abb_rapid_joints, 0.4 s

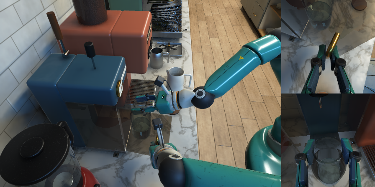R joints -23 33 98 -117 38 114, 692 -87 1116, 93 -8 -37, -9 -100 0, 50. L joints -7 36 77 25 53 -79, 609 42 1066, 22 -66 -72, -95 -32 0, 8. Torso joints 530. Camera 589 367 1639, 14 -69 -71, -99 -15 -4
T_ROB_R: MoveAbsJ [-22.9,33.0,98.3,-116.6,37.8,113.7], vmax, fine, tool0;
T_ROB_R: g_MoveTo 50.1;
T_ROB_L: MoveAbsJ [-7.5,35.5,77.4,25.3,53.3,-79.1], vmax, fine, tool0;
T_ROB_L: g_MoveTo 8.1;
Set_torso [529.7];

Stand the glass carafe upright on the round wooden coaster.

T_ROB_R: MoveAbsJ [-23.3,22.7,113.0,-114.8,47.0,118.5], vmax, fine, tool0;
T_ROB_R: g_MoveTo 38.0;
T_ROB_L: MoveAbsJ [-7.5,35.3,77.7,25.2,53.1,-78.9], vmax, fine, tool0;
T_ROB_L: g_MoveTo 0.1;
